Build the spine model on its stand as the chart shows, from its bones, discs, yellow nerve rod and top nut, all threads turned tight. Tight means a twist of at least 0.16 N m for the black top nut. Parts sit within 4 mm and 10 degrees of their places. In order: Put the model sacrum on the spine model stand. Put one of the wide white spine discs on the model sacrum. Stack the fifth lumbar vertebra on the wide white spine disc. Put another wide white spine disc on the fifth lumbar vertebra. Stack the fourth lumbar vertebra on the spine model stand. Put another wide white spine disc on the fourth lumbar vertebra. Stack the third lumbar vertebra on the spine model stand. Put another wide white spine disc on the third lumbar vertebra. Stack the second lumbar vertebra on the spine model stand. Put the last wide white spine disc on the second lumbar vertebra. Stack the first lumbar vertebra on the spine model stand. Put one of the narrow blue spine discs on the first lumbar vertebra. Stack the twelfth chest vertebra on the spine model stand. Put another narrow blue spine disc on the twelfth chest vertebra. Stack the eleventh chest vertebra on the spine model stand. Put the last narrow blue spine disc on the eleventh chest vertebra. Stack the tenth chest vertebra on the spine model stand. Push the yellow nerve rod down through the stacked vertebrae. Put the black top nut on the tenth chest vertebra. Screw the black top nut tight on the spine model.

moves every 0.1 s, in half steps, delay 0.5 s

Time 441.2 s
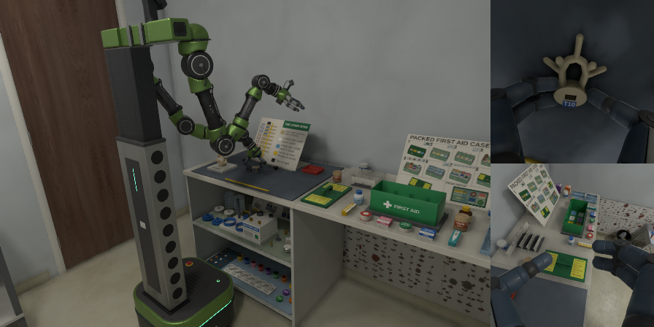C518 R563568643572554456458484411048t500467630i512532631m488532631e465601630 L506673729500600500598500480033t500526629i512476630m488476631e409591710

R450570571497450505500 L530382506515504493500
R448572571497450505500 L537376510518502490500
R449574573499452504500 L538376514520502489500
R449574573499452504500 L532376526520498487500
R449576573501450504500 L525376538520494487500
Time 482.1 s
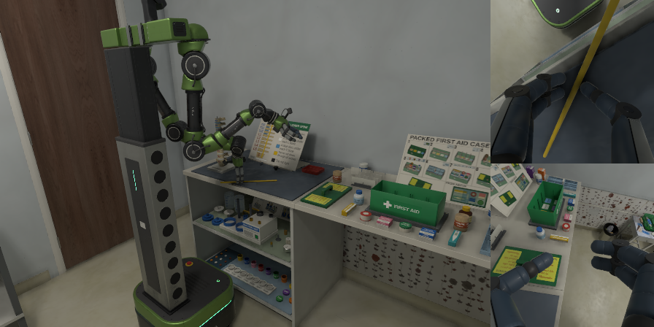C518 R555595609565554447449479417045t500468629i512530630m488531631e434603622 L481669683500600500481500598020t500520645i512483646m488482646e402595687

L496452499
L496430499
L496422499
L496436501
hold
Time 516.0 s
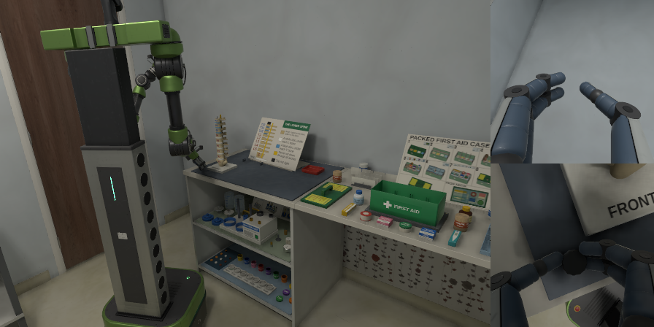C518 R421671750545588515554487417021t500481629i512516629m488521630e412603642 L384494761524442578588479457020t500519645i512482646m488482647e323599685

hold
hold
R500500498
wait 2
Rt500502499m500497499 L505524497493502506500t500508500i500491500m500492500
Rt500501500i500499500m500499500 L512552499485506514500t500512500i500488500m500488500
Rt500498500i500502500m500501500 L520584500476510522500
R498496498t500497500i500503500m500503500 L525602501469512525500
R495492497t500496500i500505500m500504500 L529614500465512528500
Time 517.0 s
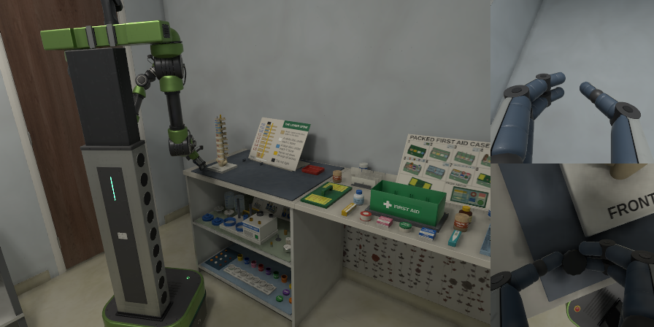C518 R422671750544588515554487417021t500481629i512516629m488521630e412603642 L384494761524442578588479457020t500519645i512482646m488482647e323599685

R493480495t500494500i500507501m500506500 L533618501463512529500
R489460486500502500500i500507501m500503500 L533618501463512529500
R492442473500506500500m500501500 L533618501461510529500
R520446452500514498500 L532618497461510529500
R553460433498520498500 L532618497461510529500
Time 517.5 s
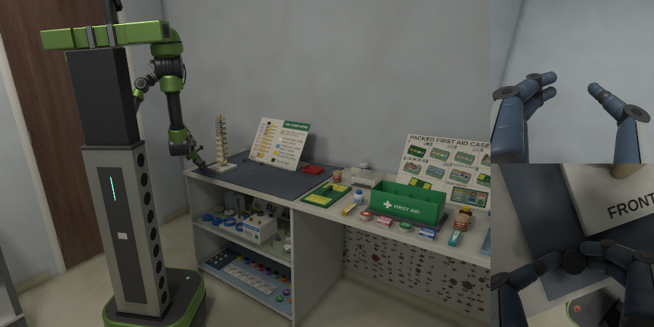C518 R422671750544588515554487417025t500478629i512518629m488523631e412603642 L388508762535457583588484455043t500530645i512471646m488471647e319601680

R578480417497526497500 L532616495461510529500
R589492413497528497500 L531614493461510529500
R593496414497530497500 L529614492462510531500
R594494416497530497500 L527614492462510531500
R597488419497532497500 L525610490461510529500
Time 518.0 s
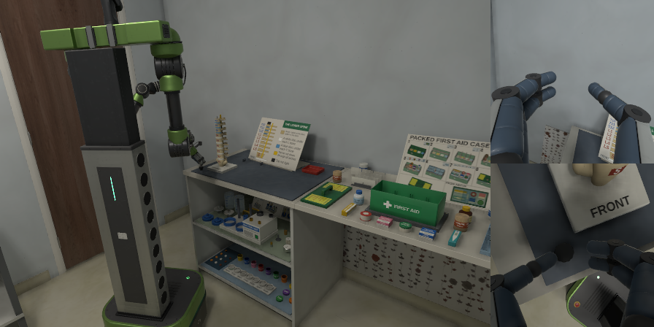C518 R422663745545588513550487414036t500473629i512525630m488527631e413603638 L395534762547488587587489452043t500531645i512470646m488470647e314602674

R600482426499532494500 L525608490461510529500
R605472440503534493500 L525606490461508529500
R608462453508534492500 L525606490462508531500
R611452467514532491500 L526606490462508531500
R612446479520530489500 L527606492462508531500
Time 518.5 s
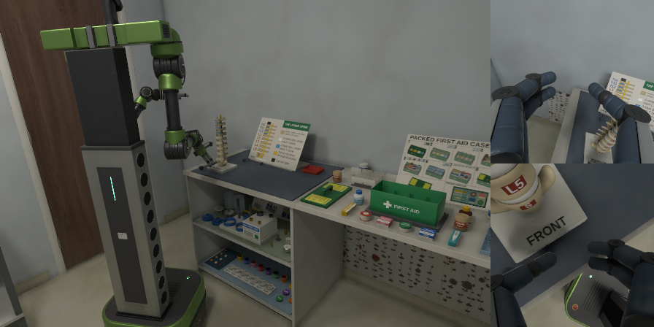C518 R441661727548588501531484406036t500473629i512526630m488527631e412602625 L402559761552523582585494447043t500531645i512470646m488470647e314602674

R612440487524528487500 L529606492461508529500
R611436492526526486500 L529606493461508529500
R612436496526526486500 L529606493461508529500
R610436496526524488500 L529606493462508531500
R600446496520522489500 L529606492464508531500
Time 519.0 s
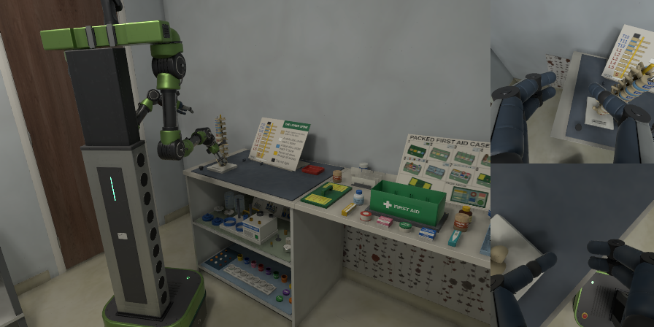C518 R463654716550586494508489401036t500473629i512526630m488527631e407601620 L408583759548554569582498444043t500531645i512470646m488470647e318601677

R584454498517518492500 L528606488464508531500
R552472497 L526604486464506531500
R526484498 L523602483462506531500
L520600479462506531500
R500496498 L517600476463506529500
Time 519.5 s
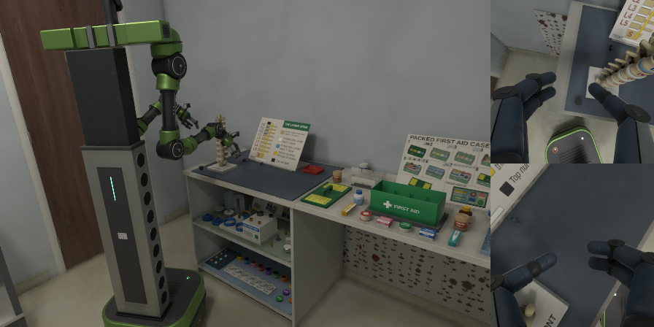C518 R486641714556583500489507401036t500473629i512526630m488527631e404602625 L414606758537580547580499439043t500531645i512470646m488470647e325599684

L512602471463506529500
L507604468465504528500
L502598471472504523500
L499584476479502517500
L497556484
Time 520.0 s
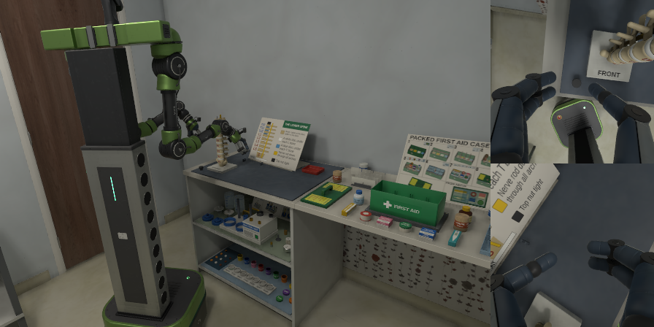C518 R496637714558581500483513402036t500473629i512526630m488527631e406603630 L419629754518596522577501436043t500531645i512470646m488470647e334594692

hold
hold
hold
hold
hold
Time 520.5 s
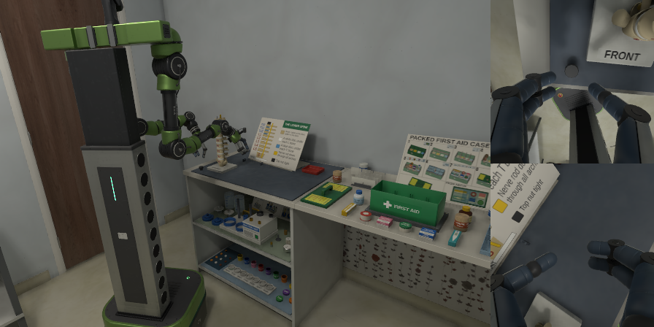C518 R496637714558581500483512402036t500473629i512526630m488527631e406603630 L420650748501600501575500434043t500531645i512470646m488470647e343587699

hold
hold
L498498500
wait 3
L498520498
L498540498
L498558498
L498560498
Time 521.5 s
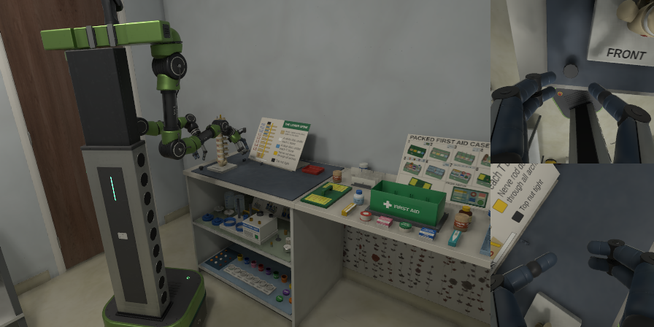C518 R496637714558581500483512402036t500473629i512526630m488527631e406603630 L420652748500600500575500433043t500531645i512470646m488470647e344587700

L498556498
L498546498
L498534498
L498522498
hold
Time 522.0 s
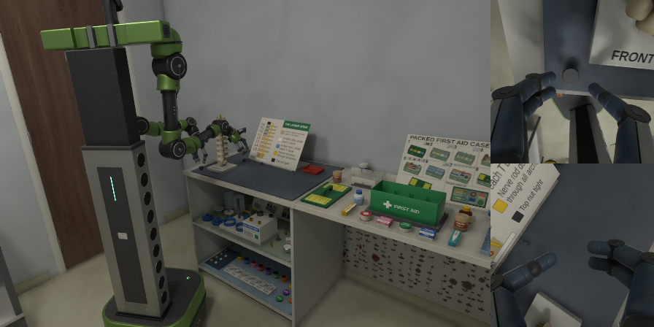C518 R496637714558581500483513402036t500473629i512526630m488527631e406603630 L420657748500600500575500434043t500531645i512470646m488470647e345586701

L498504498500500500500
hold
hold
hold
Lt500496500i500504500m500505500
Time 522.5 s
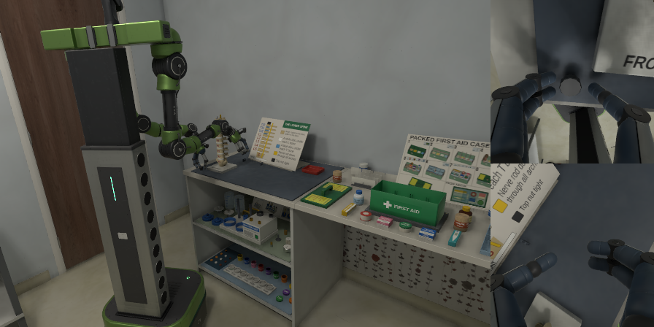C518 R496637714558581500483513402036t500473629i512526630m488527631e406603630 L420667748500600500575500433043t500531645i512470646m488470647e347584703

Lt500488500i500512500m500512500
Lt500491500i500508500m500509500
Lt500496499i500503499m500504499
Lt500497500i500503500m500504500
Lt500498499m500503499
Lt500494499i500504500m500505499
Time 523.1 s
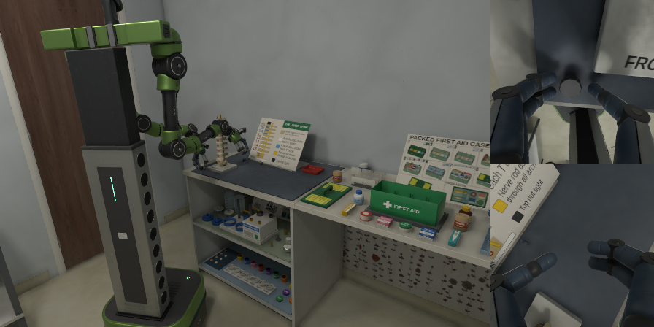C518 R496637714558581500483512402036t500473629i512526630m488527631e406603630 L420668748500600500575500433042t500530645i512471646m488471647e347583703

Lt500492497i500506498m500507498
Lt500492497
Lt500492498i500506498m500507498
Li500506498
hold
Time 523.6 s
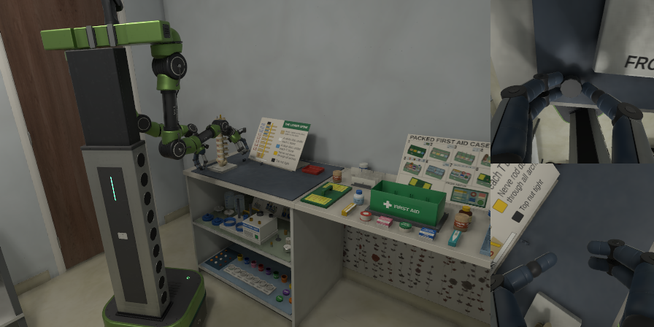C518 R496637714558581500483512402036t500473629i512526630m488527631e406603630 L420668748500600500575500433024t500521645i512479646m488480647e347583703

hold
L498490498
L500480500
L500458500
L501438504500498502500
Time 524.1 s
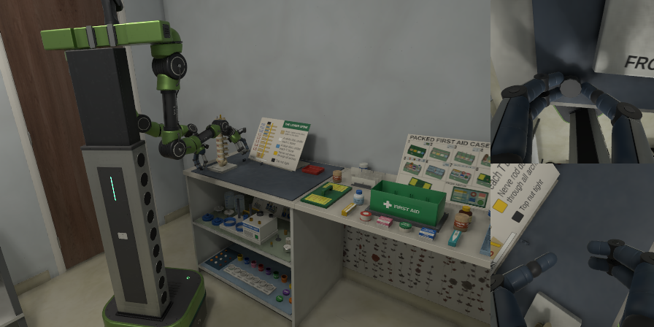C518 R496637714558581500483512402036t500473629i512526630m488527631e406603630 L420668748500600500575500433022t500520645i512480646m488481647e347583703

L505412513501490504500
L508394525503482505500
L514384536504472507500
L516380544504464507500
L517380547504460509500
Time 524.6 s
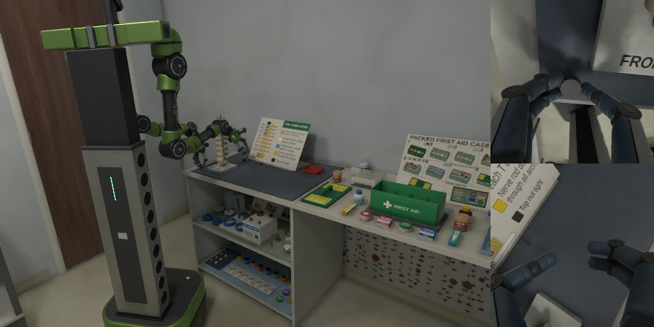C518 R496637714558581500483512402036t500473629i512526630m488527631e406603630 L420664748500600500575500434022t500520645i512480646m488481647e347584703

L513378548504456509500
L510376543504456509500
L506374538504456507500
L505374532504458507500
L508372525503458505500
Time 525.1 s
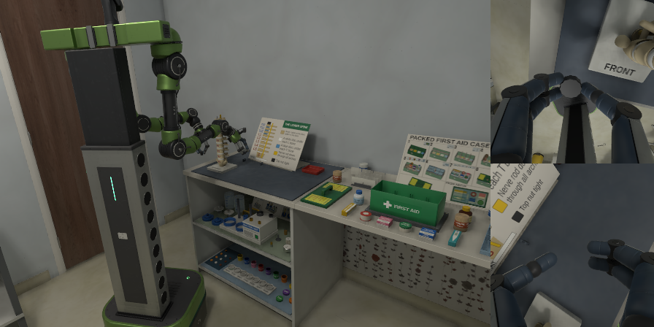C518 R496637714558581500483512402036t500473629i512526630m488527631e406603630 L423642755496600502585505447022t500519645i512480646m488481647e347584703

L514372517502460502500
L523372509502460498500
L536378496501462496500
L549384483501464494500
L564398465503466493500
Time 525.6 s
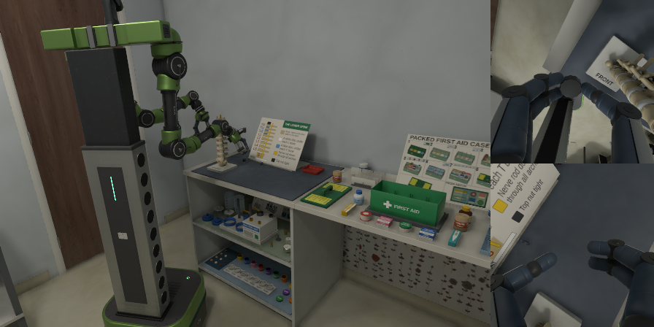C518 R496637714558581500483512402036t500473629i512526630m488527631e406603630 L425616764489599502596511476022t500519645i512480646m488481647e352578708

L575412451502468491500
L583428439502470489500
L585444432501472487500
L574470436502478489500
L558490448502484491500
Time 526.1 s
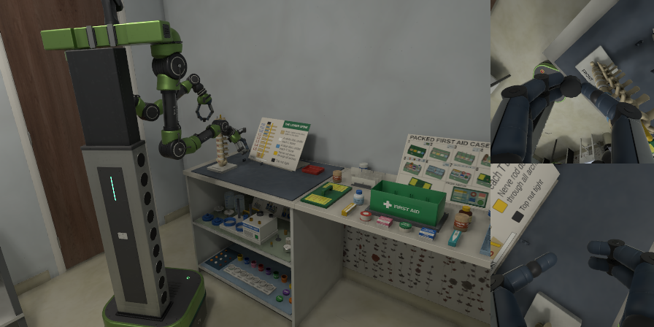C518 R496637714558581500483512402036t500473629i512526630m488527631e406603630 L431593764490600500600510501022t500519645i512480646m488481647e359570711

L533506466
L516512482
hold
L499506496500500498500
hold
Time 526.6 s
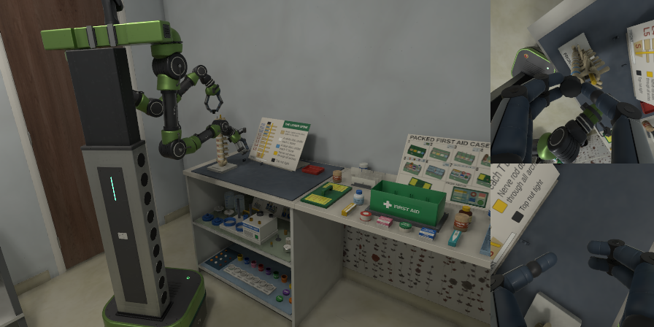C518 R496637714558581500483513402036t500473629i512526630m488527631e406603630 L449579752498600500597502524022t500519645i512480646m488481647e369564706

hold
hold
hold
L496500499
L494504499
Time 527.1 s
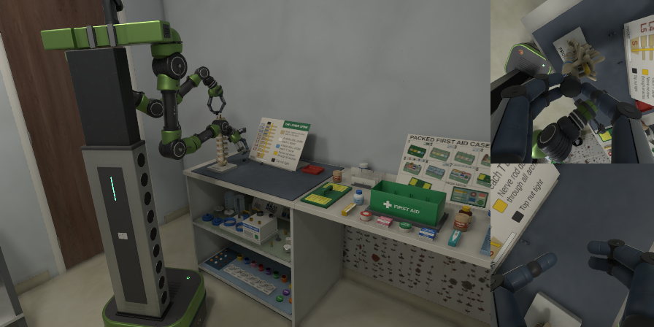C518 R495637714558581500483512402036t500473629i512526630m488527631e406603630 L453581749500600500596500526022t500519645i512480646m488481647e371564703

L496506499
L496506499
L498504498
L498506498
L498506498
L498506498
L495504497
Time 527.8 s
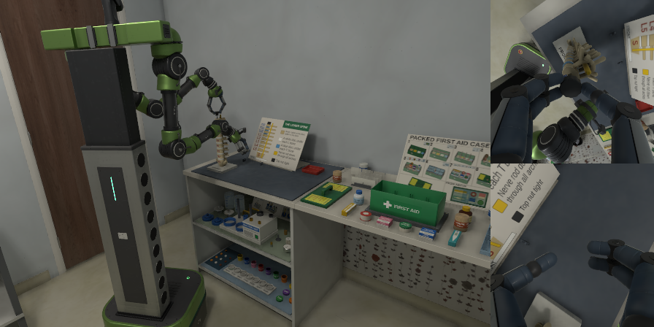C518 R496637714558581500483512402036t500473629i512526630m488527631e406603630 L453582749500600500596500526022t500519645i512480646m488481647e370565703

L496504499
L498504498
L498504498
L498504498
L496504499
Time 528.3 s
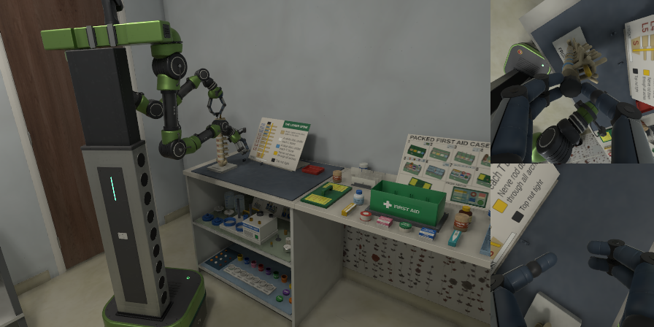C518 R496637714558581500483513402036t500473629i512526630m488527631e406603630 L453583749500600500596500526022t500519645i512480646m488481647e370565703

hold
hold
L498500500
L500498500500508500500t500492497i500507498m500508497
L502498498500544500500
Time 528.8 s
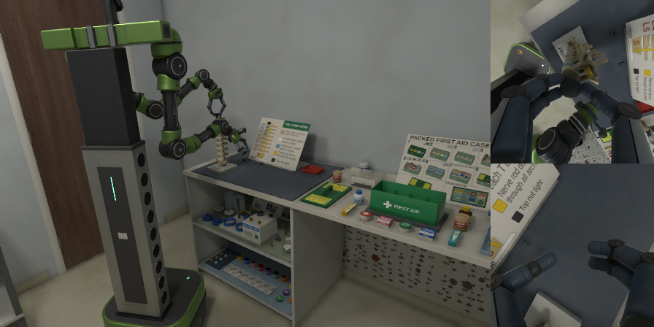C518 R496637714558581500483513402036t500473629i512526630m488527631e406603630 L453584748500600500596500526022t500519645i512480646m488481647e369566703

L500500498500584500500
L500498498500614500500
L500498498500628498500
L499498496500634498500
L497498497500634498500
L498498498498636498500
L498498498498628498500
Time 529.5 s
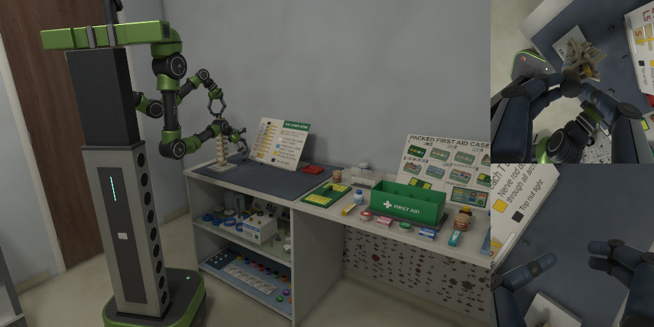C518 R495637714558581500483513402036t500473629i512526630m488527631e406603630 L453584748499600500600501506022t500519645i512480646m488481646e370564705

L497496497495592497500
hold
L500498498498520498500
hold
hold
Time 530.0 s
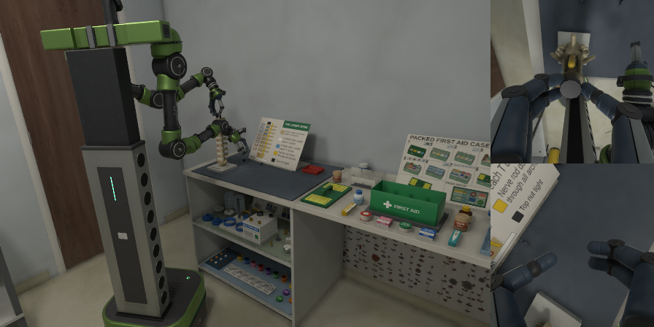C518 R495637714558581500483513402036t500473629i512526630m488527631e406603630 L453584748499600502572502430021t500519645i512481646m488481646e374551712

hold
hold
Lt500496499i500503499m500504499
L500498498500492500500t500499500i500500501m500501500
L500498498500456500500t500502500i500498500m500498500
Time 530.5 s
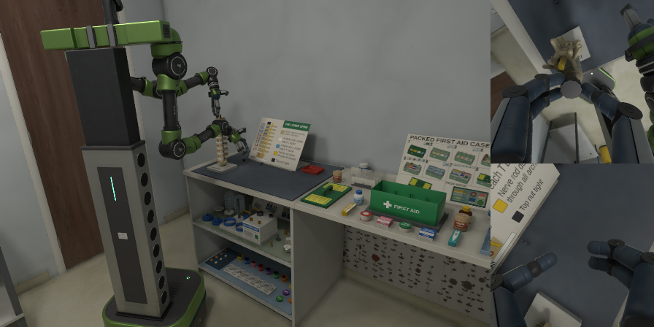C518 R495637714558581500483513402036t500473629i512526630m488527631e406603630 L453584748500600500530500404021t500520645i512481646m488481646e378541715

L500498498500414500500t500503500i500497500m500497500
L500498498500384500500
L497498497500370498500
L497498497502366498500
L497498497502366498500
L498498498502366498500
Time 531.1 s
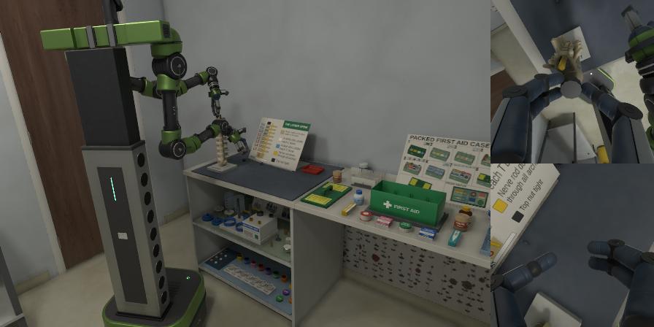C518 R495637714558581500483513402036t500473629i512526630m488527631e406603630 L453584748500600500536500407024t500521645i512480646m488480646e377542715

L500498498502372498500t500501500i500499500m500499500
L500498498502408498500
Lt500501500i500498500
L498496498t500501500
hold
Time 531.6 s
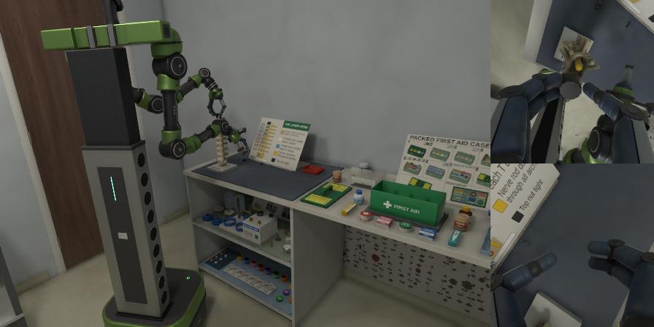C518 R496637714558581500483512402036t500473629i512526630m488527631e406603630 L453585749499600500592501461028t500523645i512478646m488477646e370561708

L498498498
L498498498500500500500
Lt500496500i500504500m500504500
L497498497500502500500
Lm500505500
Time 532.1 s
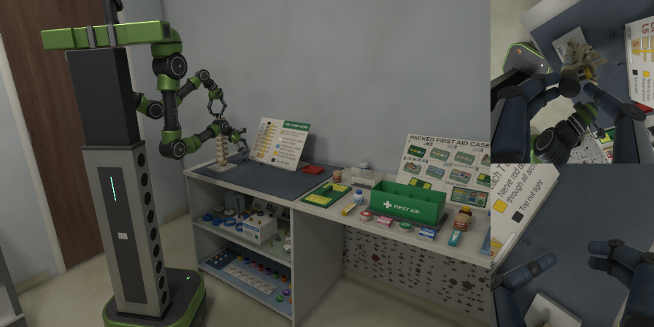C518 R496637714558581500483512402036t500473629i512526630m488527631e406603630 L453584749500600500596500528031t500524645i512476646m488477646e370566703

L498498498500504500500t500501500i500500501m500501500
Lt500498499i500502499m500502499
L498500498500504500500t500495498i500505498m500505498
L498500498500526500500t500492498i500507498m500507498
L497498497500566500500t500493498
L497498497500602500500i500507498m500507498
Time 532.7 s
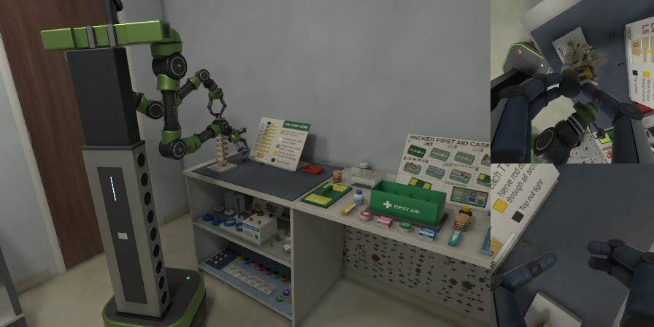C518 R495637714558581500483513402036t500473629i512526630m488527631e406603630 L453584749500600500596500528026t500521645i512478647m488479647e370566703

L497498497500622498500t500493498
L497498497498630498500m500507498
L497498497498632498500
L498498498498634498500
L496496499498634498500
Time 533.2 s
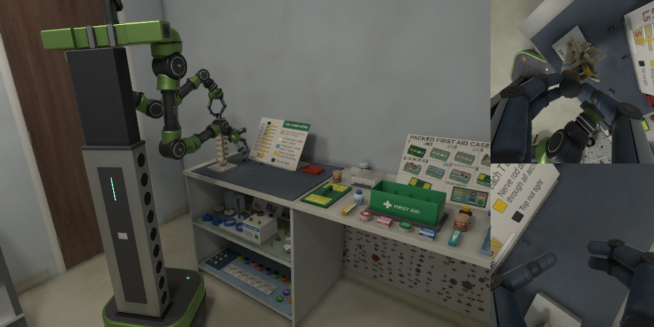C518 R496637714558581500483513402036t500473629i512526630m488527631e406603630 L453585748499600500599501514022t500519644i512479646m488480646e370565704

L496496499498610498500
L498496498498570498500
hold
hold
hold
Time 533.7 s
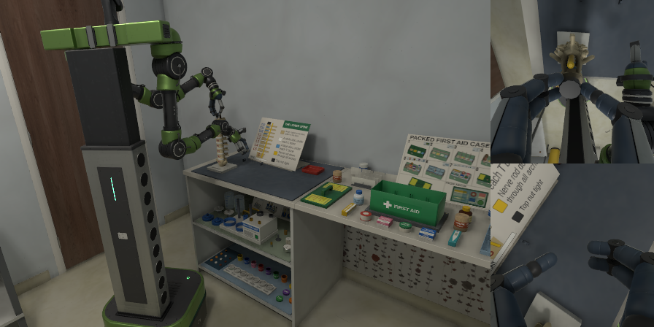C518 R495637714558581500483513402036t500473629i512526630m488527631e406603630 L453585748499600501571501430022t500519644i512480646m488480646e373553712

hold
L498498498500500500500
hold
hold
hold
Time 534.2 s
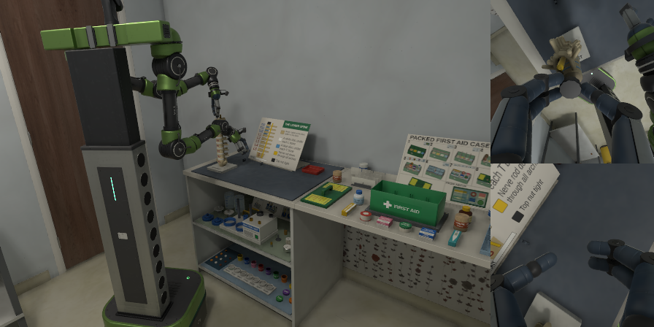C518 R495637714558581500483513402036t500473629i512526630m488527631e406603630 L453585748500600500529499404022t500519644i512481646m488480646e378541715

L498498498502498500500t500493498i500504499m500505499
L498498498502490502500t500497499i500502499m500502499
L498498500502454502500t500501500i500499500m500499500
L500498500502412502500t500502500i500498500m500498500
L498498500500382500500t500502500i500497500m500498500
L498498498500370498500t500501500i500498500
L498498498500366498500
L497498497500366498500
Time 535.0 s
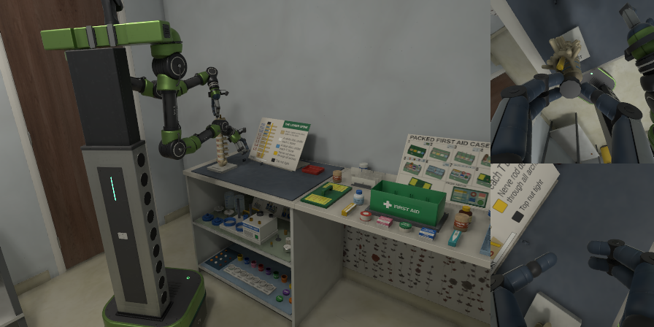C518 R495637714558581500483513402036t500473629i512526630m488527631e406603630 L453585748501600499529499404022t500519644i512480646m488480646e377541715

L498498498500366498500t500501500
L500498498502372498500t500502500i500499500m500499500
L500498498502408498500
Lt500502501i500499501
hold
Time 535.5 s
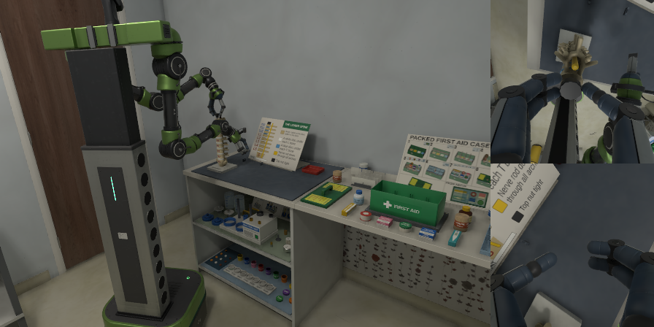C518 R496637714558581500483512402036t500473629i512526630m488527631e406603630 L453585749499600500588501452027t500522645i512478646m488477646e371558710

L498498498
hold
hold
hold
Li500499500
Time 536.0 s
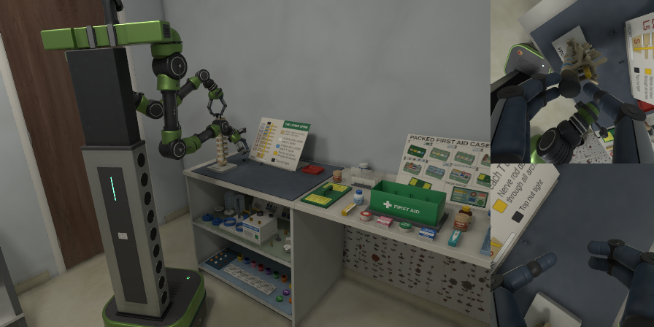C518 R496637714558581500483513402036t500473629i512526630m488527631e406603630 L453585749500600500596500527030t500524645i512477646m488476646e369566703

L495498497
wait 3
Lt500496500i500505500m500504500
Lt500495500
L497498497500502500500t500495500i500505500m500504500
L497498497500504500500t500499500i500501500m500501500
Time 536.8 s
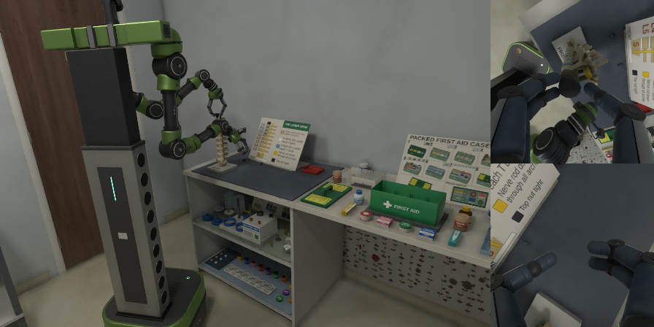C518 R496637714558581500483513402036t500473629i512526630m488527631e406603630 L453584749500600500596500528032t500525646i512476647m488476646e369566703

L498498498t500497499i500503499m500502500
L498498498500510500500t500494498i500506498m500504499
L498498498500546500500t500492497i500507498m500506498
L497498497500586500500t500491497i500508498m500507498
L497498497500614500500
L497498497500628498500t500493498i500507498
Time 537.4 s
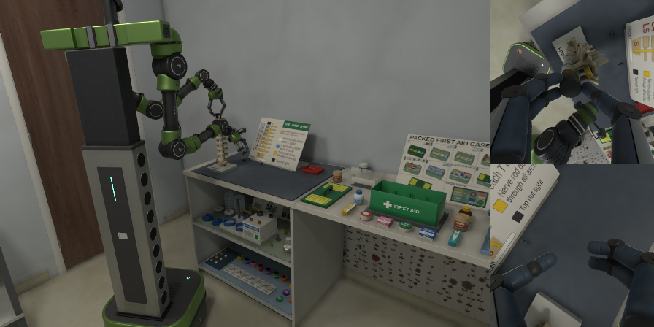C518 R495637714558581500483512402036t500473629i512526630m488527631e406603630 L453584748500600500596500528025t500521646i512479647m488479647e369566703

L495498497500632498500t500492498i500508498
L495498497498634498500t500491497m500507498
L495496497498634498500
L495496497498626498500
L495496497498590498500
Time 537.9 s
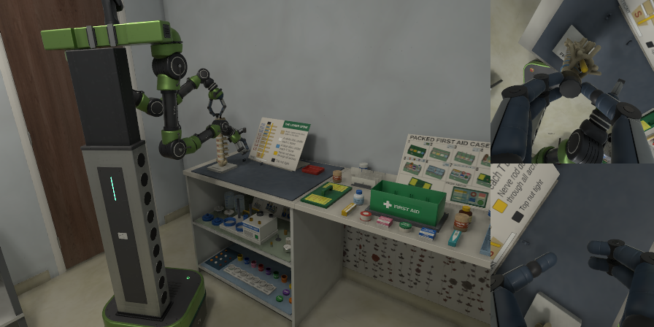C518 R496637714558581500483513402036t500473629i512526630m488527631e406603630 L453585748499600500598501480022t500519645i512480647m488480646e370563706

L497496497498550498500
hold
hold
hold
Lt500493498i500506498m500505499
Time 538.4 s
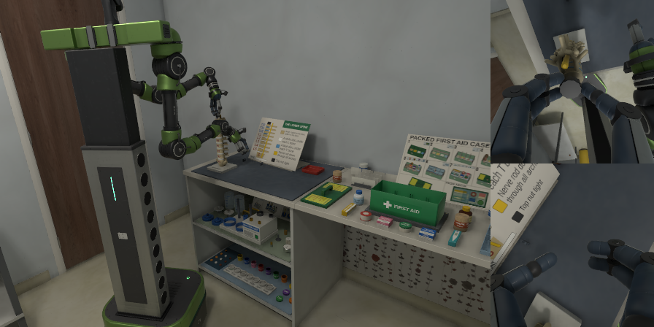C518 R496637714558581500483513402036t500473629i512526630m488527631e406603630 L453585748500600501542501409021t500519645i512481647m488481646e375547714

Lt500496499i500503499m500503499
L498498498500498500500t500500499i500501500m500501500
L498498498500474500500t500501500i500499500m500499500
L498498498500434500500t500503500i500497500m500497500
L498498498500396500500t500503500i500496500m500497500
L498500498500376500500
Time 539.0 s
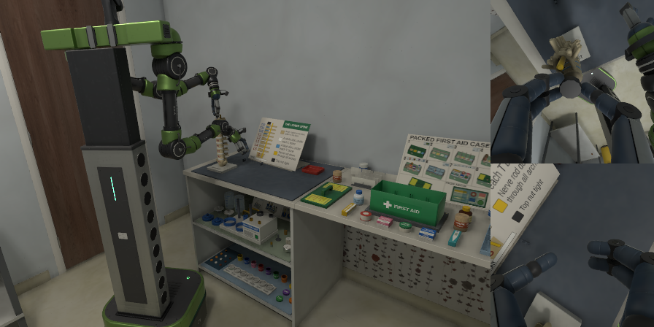C518 R495637714558581500483513402036t500473629i512526630m488527631e406603630 L453585748500600500529500404022t500519645i512480647m488480646e377541715

L497498497500368500500t500502500
L497498497500366498500
L498498498500366498500t500501500
L498498498502366498500t500501500
L500498498502388498500
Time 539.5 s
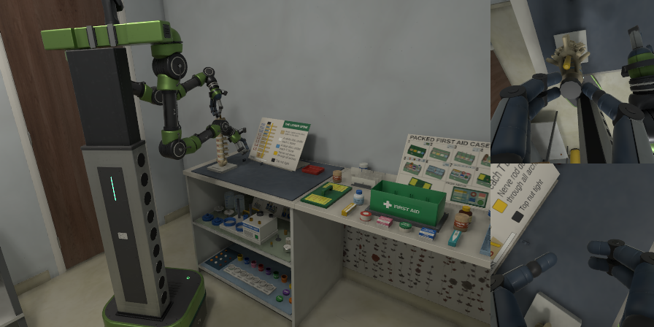C518 R496637714558581500483512402036t500473629i512526630m488527631e406603630 L453585748500600500563501423028t500523645i512477647m488477647e375549713

L500498498502430498500
Lm500499500
hold
hold
L496498499
